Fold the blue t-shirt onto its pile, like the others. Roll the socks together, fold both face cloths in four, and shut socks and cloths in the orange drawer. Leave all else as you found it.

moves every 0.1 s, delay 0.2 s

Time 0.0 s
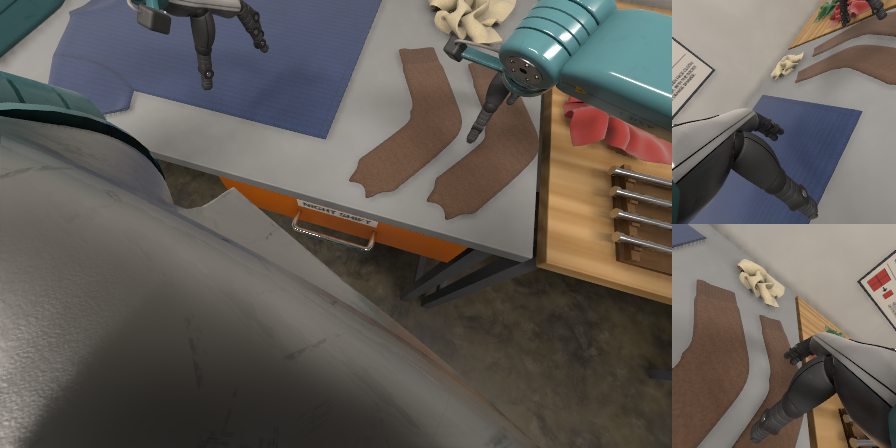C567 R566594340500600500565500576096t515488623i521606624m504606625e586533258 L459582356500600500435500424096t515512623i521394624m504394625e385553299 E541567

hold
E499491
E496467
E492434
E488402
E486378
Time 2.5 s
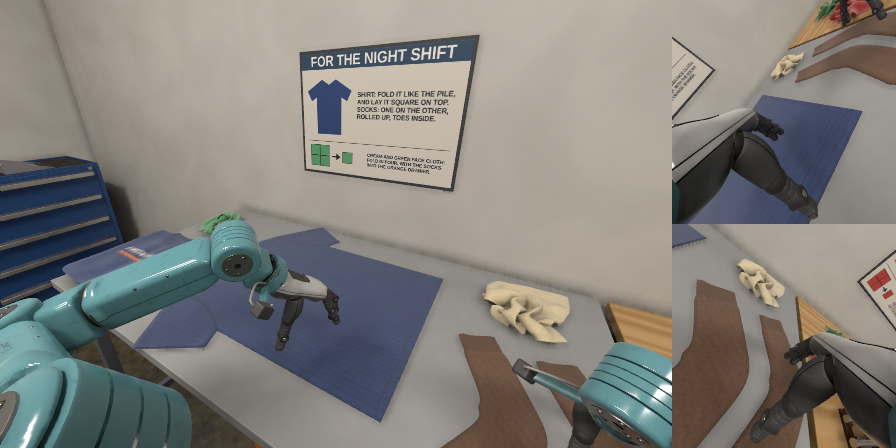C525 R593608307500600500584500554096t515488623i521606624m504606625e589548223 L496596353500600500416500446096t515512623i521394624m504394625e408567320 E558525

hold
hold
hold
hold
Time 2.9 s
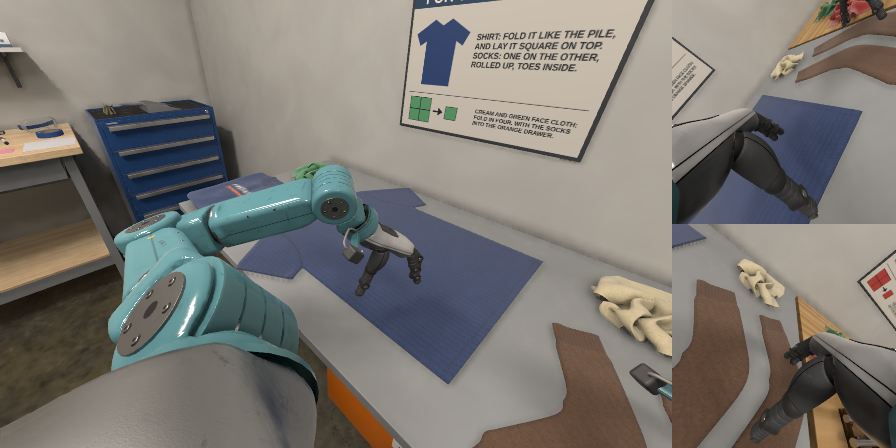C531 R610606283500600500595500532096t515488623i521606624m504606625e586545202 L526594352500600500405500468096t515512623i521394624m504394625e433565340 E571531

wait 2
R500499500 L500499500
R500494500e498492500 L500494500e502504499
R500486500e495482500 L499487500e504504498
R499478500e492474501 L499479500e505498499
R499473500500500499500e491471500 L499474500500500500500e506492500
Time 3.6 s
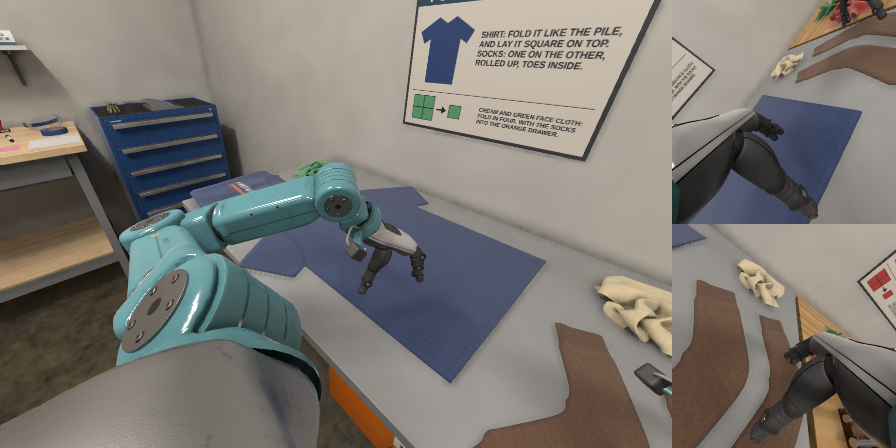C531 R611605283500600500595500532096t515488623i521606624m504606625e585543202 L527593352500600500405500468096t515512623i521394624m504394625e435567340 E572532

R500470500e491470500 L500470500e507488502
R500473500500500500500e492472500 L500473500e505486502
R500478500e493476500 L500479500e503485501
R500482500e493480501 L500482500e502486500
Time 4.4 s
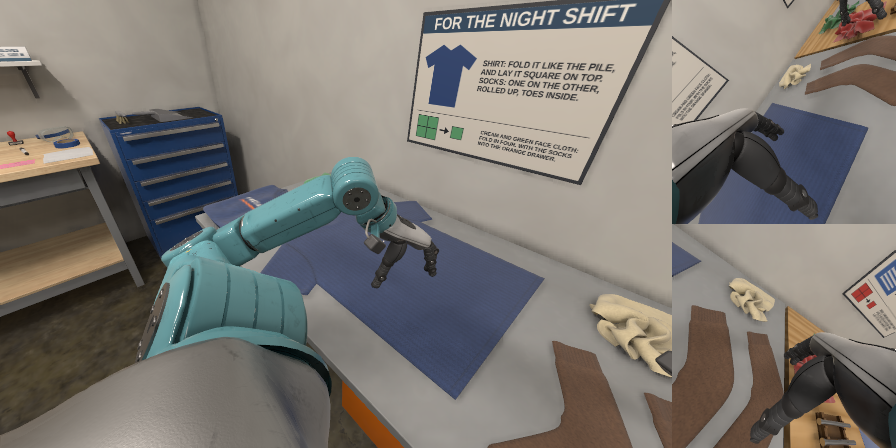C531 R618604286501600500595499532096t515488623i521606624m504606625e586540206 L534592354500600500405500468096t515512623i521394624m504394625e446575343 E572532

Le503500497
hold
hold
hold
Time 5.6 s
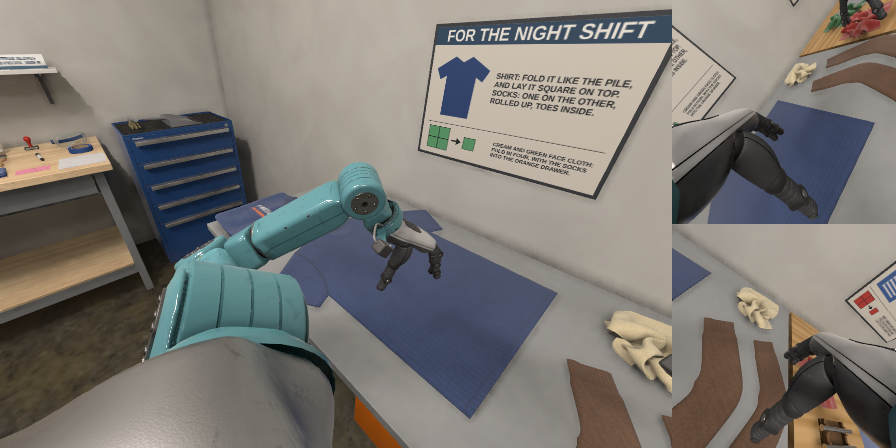C531 R620606286500600500595500532096t515488623i521606624m504606625e584542209 L536594355500600500405500468096t515512623i521394624m504394625e446579344 E572532

B484553528
B482558530
B481562532
B481564534
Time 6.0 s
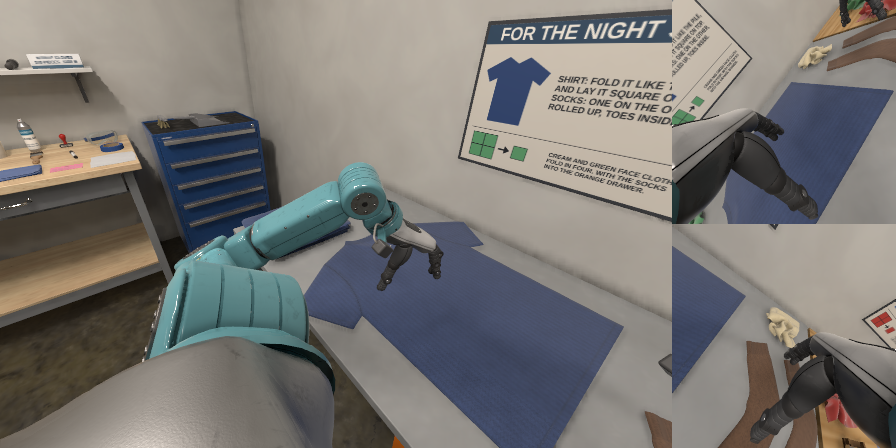C531 R620606286500600500595500532096t515488623i521606624m504606625e584542211 L536594355500600500405500468096t515512623i521394624m504394625e445579345 E572532

B480565534
B480565534
B480564533
B481562533
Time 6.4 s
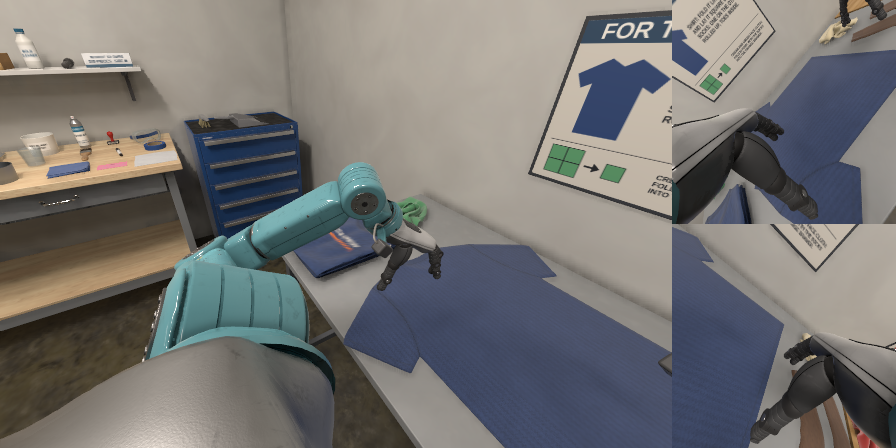C531 R620606286500600500595500532096t515488623i521606624m504606625e584542211 L536594355500600500405500468096t515512623i521394624m504394625e445579345 E572532

B483559531
B484554528
B485548525
B487542522
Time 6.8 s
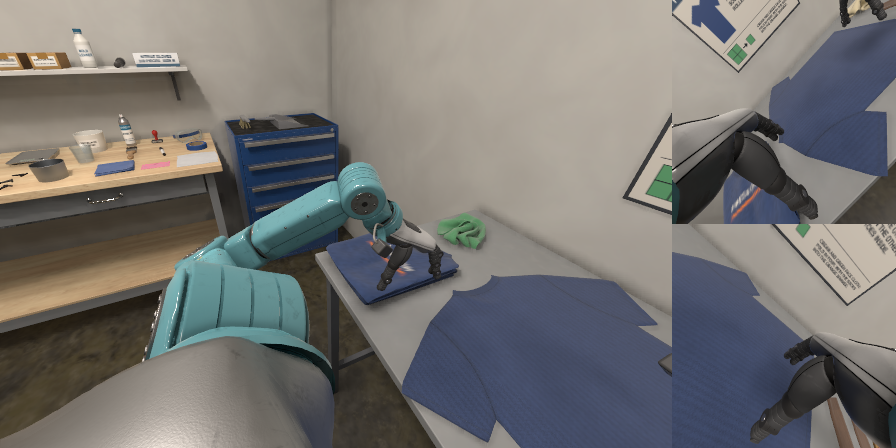C531 R620606286500600500595500532096t515488623i521606624m504606625e584542210 L536594355500600500405500468096t515512623i521394624m504394625e446579344 E572532

B490535519
B493528515
B495520510
B497511505
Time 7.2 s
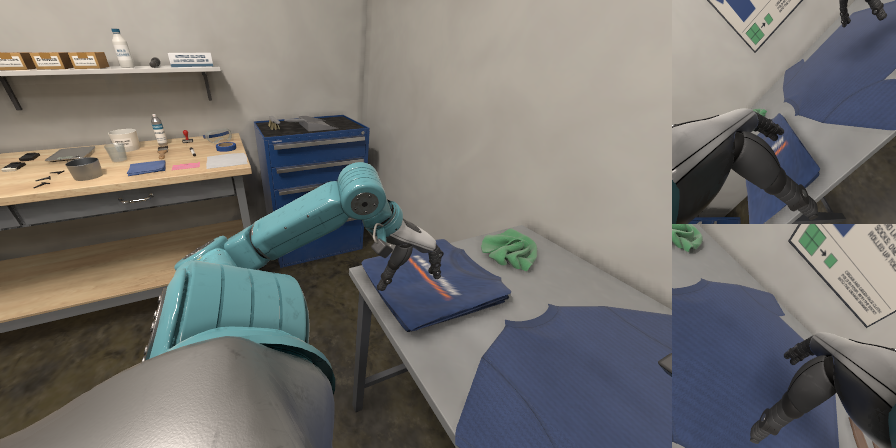C531 R620606286500600500595500532096t515488623i521606624m504606625e585542208 L536594354500600500405500468096t515512623i521394624m504394625e448579343 E572532

hold
hold
hold
hold
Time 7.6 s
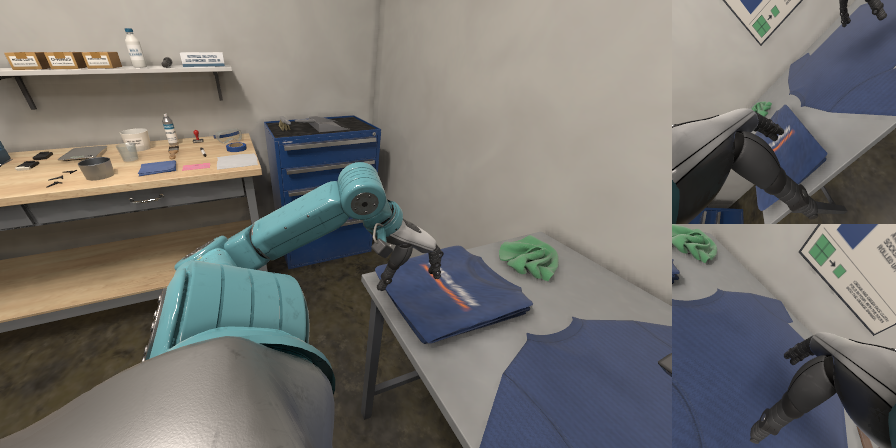C531 R620606286500600500595500532096t515488623i521606624m504606625e586542207 L536594355500600500405500468096t515512623i521394624m504394625e449579343 E572532

hold
E494501
E473507
E441516
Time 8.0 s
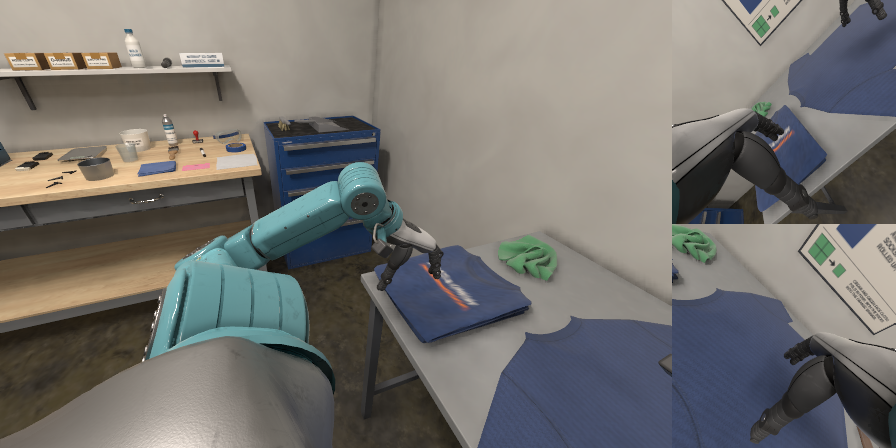C531 R620606286500600500595500532096t515488623i521606624m504606625e586542207 L536594355500600500405500468096t515512623i521394624m504394625e449579343 E571532

E408526
E382533
E370536
E373535
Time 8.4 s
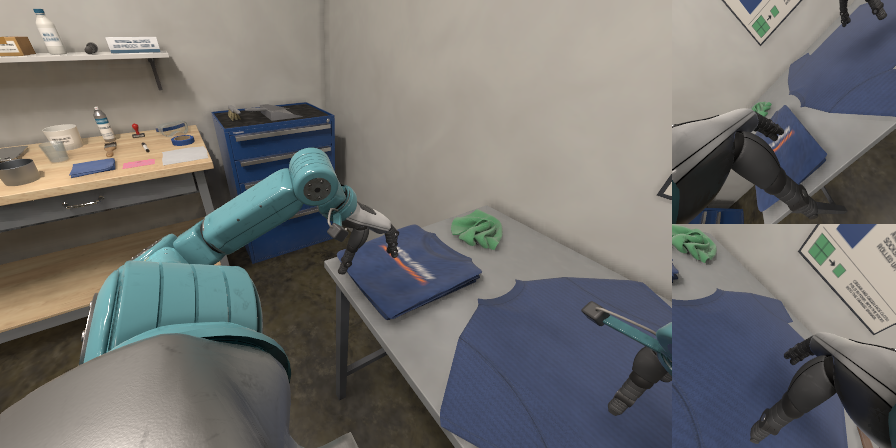C536 R600605316500600500583500556096t515488623i521606624m504606625e588541231 L501593360500600500417500444096t515512623i521394624m504394625e420577325 E556536

E392530
E423521
hold
hold
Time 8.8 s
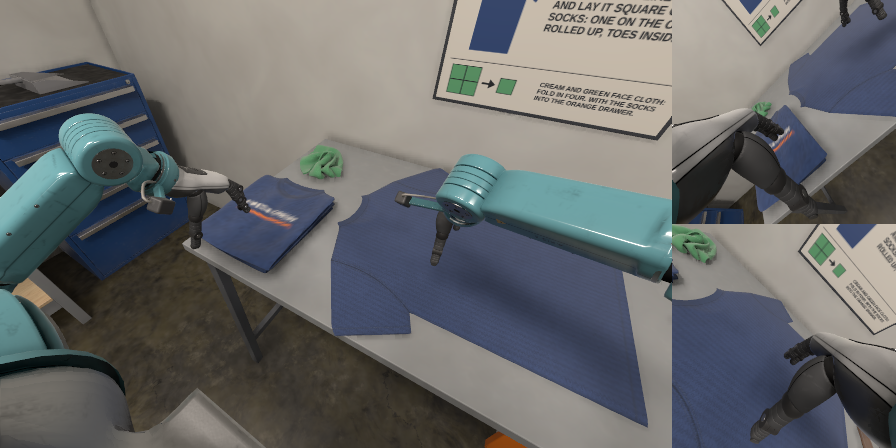C543 R547602353500600500547500588096t515488623i521606624m504606625e577538272 L439590346500600500452500412096t515512623i521394624m504394625e384575278 E529543

hold
hold
hold
hold
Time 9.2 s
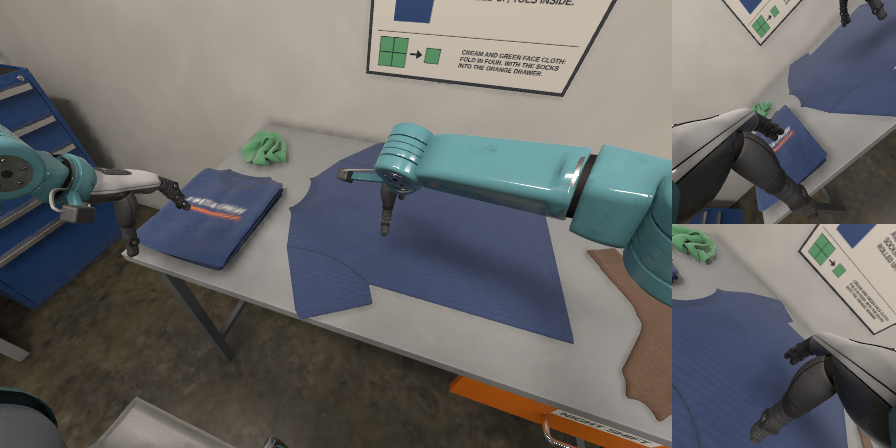C545 R529601360500600500534500594096t515488623i521606624m504606625e570537284 L423589337500600500466500406096t515512623i521394624m504394625e378574261 E520546

hold
R511500495t500505501i500495501m500495500e515504497 L507500499t500496501i500505501m500505500
R523501490t500510501i500490501m500489500e528505494 L516501498t500490501i500510501m500511500
R535502485t500511501i500488501m500488500e538502490 L525502497t500489501i500512501m500512500
R541502482t500513500i500488500m500488500 L529504496t500487500i500512500m500512500
R543503480t500512500i500489500m500488500 L531506496t500488500i500511500m500512500
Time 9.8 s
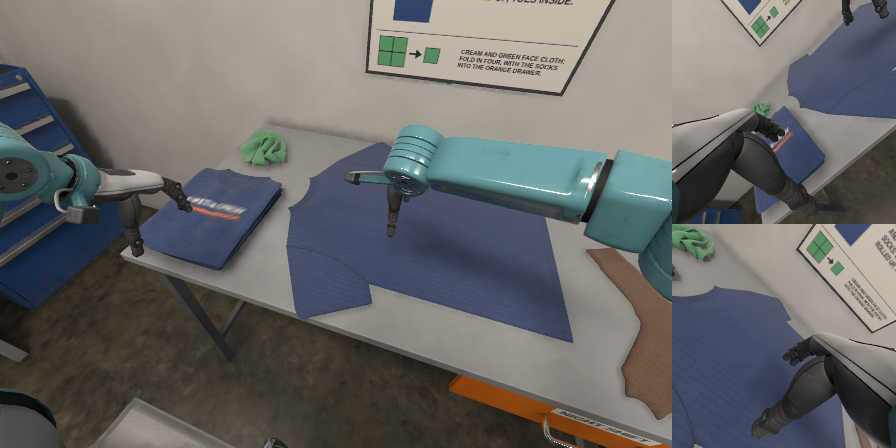C545 R535601357500600500534500594088t515495624i521597626m504598625e580538281 L427589336500600500466500406088t515505624i521403626m504402625e377572264 E520546

R543504480t500512500i500489500m500488500 L531508497t500488500i500511500m500512500
R542506481t500502500i500499500m500497500 L531510497t500498500i500501500m500503500
R540507481t500511500i500494500m500498500 L531511497t500489500i500506500m500502500
R539507481t500501500i500498500m500498500 L531512497t500499500i500502500m500502500
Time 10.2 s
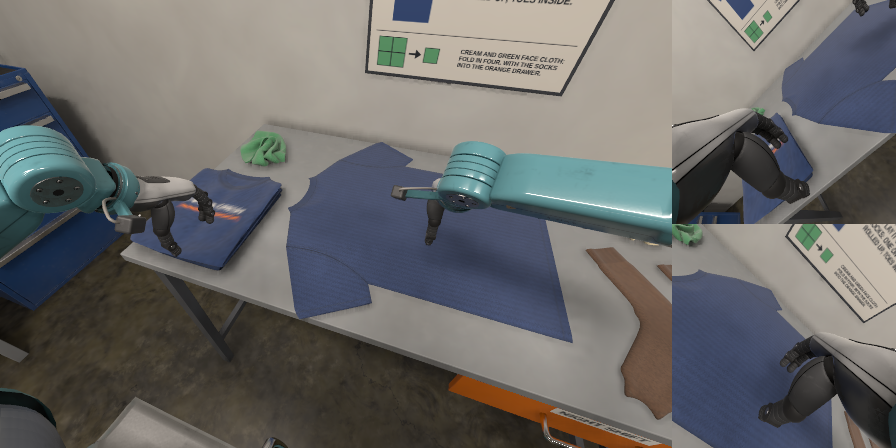C545 R553603349500600500534500594059t515510624i521583626m504584625e597537273 L440592335500600500466500406059t515491624i521417626m504416625e377566271 E520546

R539508482t500503500i500496500m500495500 L530514496t500497500i500504500m500505500
R538509482t500501500i500497500m500495500 L529516496m500502500
R536510482t501514498i500491499m500496499 L529517497t501484498i500510499m500504499
R535511483t500501500i500498500m500498500 L531518497t500499500i500502500m500502500
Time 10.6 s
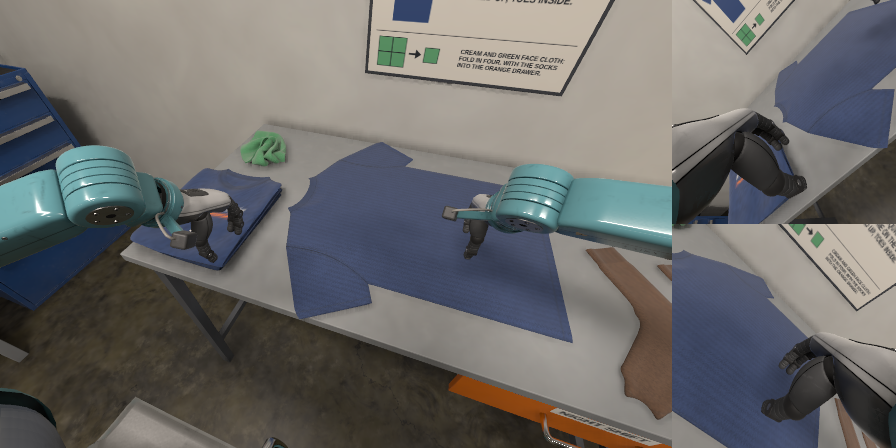C545 R568605342500600500534500594053t515513625i521581626m504582625e607537266 L452597334500600500466500406054t515487625i521419626m504418625e378560279 E520546

R535512483t500498500i500501500 L530519497t500493499i500505499m500505499
R534512483 L530519497500500500500t499506500i500497500m500501500
R534513483 L529520497
R532514483 L529520497
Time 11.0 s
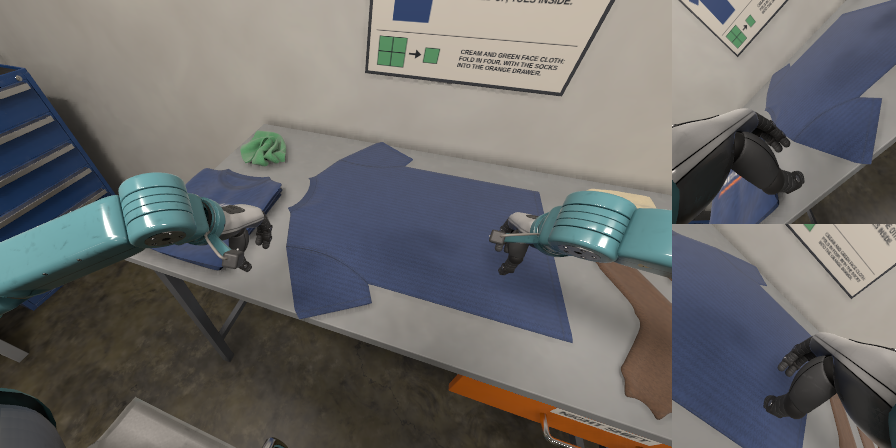C545 R585611333500600500534500594046t515517624i521577625m504578625e619540252 L466605332500600500466500406041t516480624i521425625m504423625e392578287 E520546

R531515484 L528521497
R530517485 L528523497
R529521485 L528527497
R528526485 L527532498
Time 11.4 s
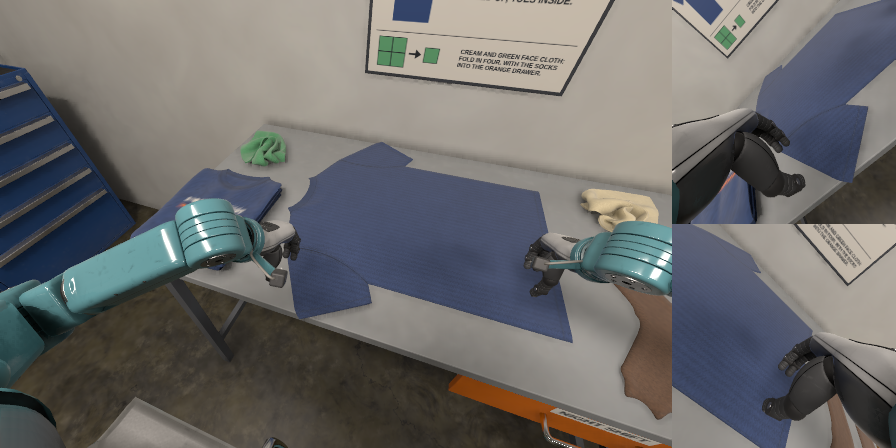C545 R597616327500600500534500594048t515515624i521578625m504578625e624541245 L477613331500600500466500406047t515484624i521422625m504422625e401587289 E520546

R526530486 L526534498
R520525489 L521528498
R513518492e501504496 L514520498
R506509496 L506511499
